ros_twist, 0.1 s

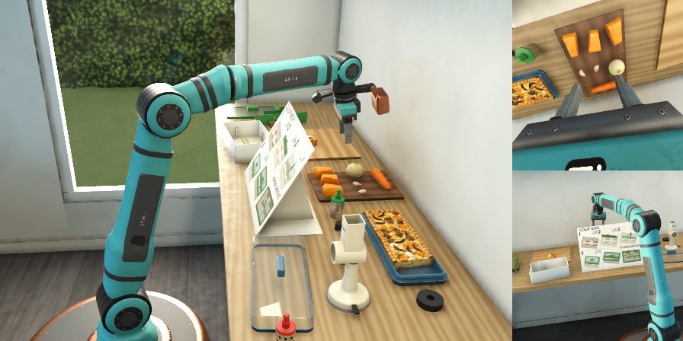R 486 612 201, 6 16 -99, -56 82 10, 59. Base. Camera 941 -797 761, -44 79 -43, 87 49 1

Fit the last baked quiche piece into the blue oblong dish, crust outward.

twist: {linear: {x: -0.191, y: 0.187, z: 0.010}, angular: {x: -0.06, y: -0.03, z: 0.07}}
gripper: {position: 0.059}
cmd_vel: {linear: {x: 0.000, y: 0.000}, angular: {z: 0.00}}
